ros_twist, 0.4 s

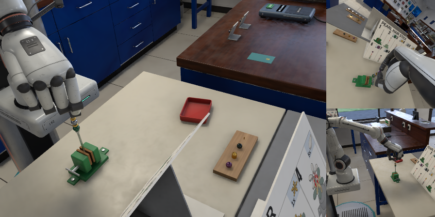R 499 -161 181, 4 -1 -100, 96 -28 4, 0, tips 25 52 155, 26 80 157, 10 62 91, -14 59 81, -31 59 73. Camera 992 -451 579, -49 62 -61, 82 57 -8

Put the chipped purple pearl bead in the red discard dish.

twist: {linear: {x: 0.002, y: -0.001, z: 0.054}, angular: {x: -0.02, y: 0.01, z: -0.07}}
gripper: {position: 0.000}
thumb: {thumb_x: 0.000, thumb_y: 0.000, thumb_z: 0.000}
index: {index_x: 0.000, index_y: 0.000, index_z: 0.000}
middle: {middle_x: 0.000, middle_y: 0.004, middle_z: -0.001}
ring: {ring_x: 0.001, ring_y: 0.002, ring_z: -0.002}
little: {little_x: 0.000, little_y: 0.000, little_z: 0.000}
